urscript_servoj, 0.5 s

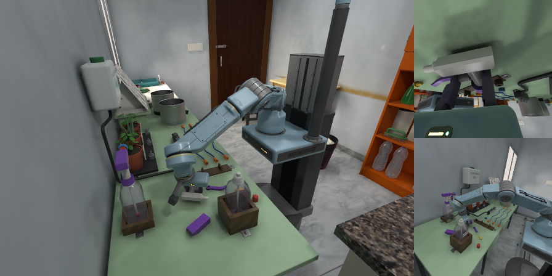R joints -46 69 -37 60 -2 88 108, 612 288 32, -15 -28 -95, 88 -47 0, 38. Torso joints 494. Camera 715 845 523, -28 -85 -45, -94 33 -4
servoj([-0.7989, 1.2083, -0.6371, 1.0400, -0.0315, 1.5384, 1.8904])
rq_move(120)
set_torso([0.494])

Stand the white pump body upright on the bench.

servoj([-0.6101, 1.0910, -0.3856, 1.0972, 0.1371, 1.5152, 1.5259])
rq_move(155)
